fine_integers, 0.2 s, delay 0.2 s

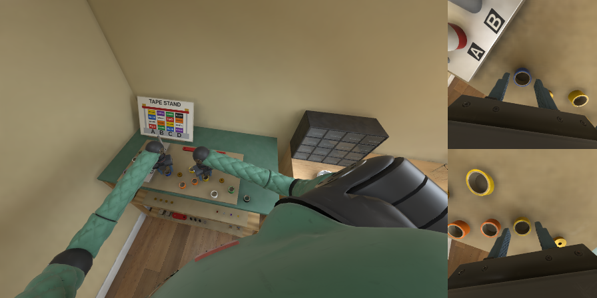R 577 -170 865, 0 0 -100, 0 -100 0, 52. L 729 21 866, 0 0 -100, -20 -98 0, 52. Base. Camera 130 -40 1658, 56 -32 -76, -50 -87 0
57691,-17047,86538,-31414,-28,-27,5173,72862,2139,86633,-31234,3106,-55,5172,0,0,0

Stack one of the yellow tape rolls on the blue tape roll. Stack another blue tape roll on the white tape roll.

57712,-17058,84725,-31401,-19,-14,2973,72812,2167,84851,-31219,3098,-15,2972,4,3,2
